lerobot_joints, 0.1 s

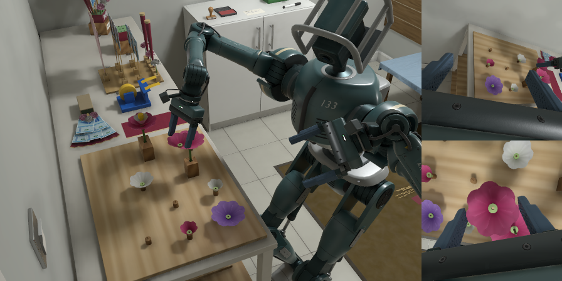R joints 120 56 -106 117 -89 77 54, 464 -218 219, 38 5 -93, 13 -99 -1, 76. L joints 55 69 -2 137 92 -81 -134, 378 220 386, 74 -49 -45, -41 -87 27, 110. Torso joints 333. Base. Camera 932 735 1021, -41 -68 -61, -84 55 -4
{"right_j1.pos": 120.2, "right_j2.pos": 56.3, "right_j3.pos": -105.7, "right_j4.pos": 117.4, "right_j5.pos": -88.6, "right_j6.pos": 77.4, "right_j7.pos": 53.5, "right_grip.pos": 69, "left_j1.pos": 55.4, "left_j2.pos": 68.5, "left_j3.pos": -1.8, "left_j4.pos": 137.0, "left_j5.pos": 92.1, "left_j6.pos": -80.8, "left_j7.pos": -133.6, "left_grip.pos": 100, "t1.pos": 333.3, "forward.pos": 0.0, "left.pos": 0.0, "turn_left.pos": 0.0}

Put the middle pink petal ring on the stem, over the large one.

{"right_j1.pos": 122.1, "right_j2.pos": 64.3, "right_j3.pos": -105.1, "right_j4.pos": 124.2, "right_j5.pos": -87.9, "right_j6.pos": 80.3, "right_j7.pos": 52.4, "right_grip.pos": 69, "left_j1.pos": 55.4, "left_j2.pos": 68.6, "left_j3.pos": -1.8, "left_j4.pos": 137.1, "left_j5.pos": 92.0, "left_j6.pos": -80.8, "left_j7.pos": -133.6, "left_grip.pos": 100, "t1.pos": 333.3, "forward.pos": 0.0, "left.pos": 0.0, "turn_left.pos": 0.0}
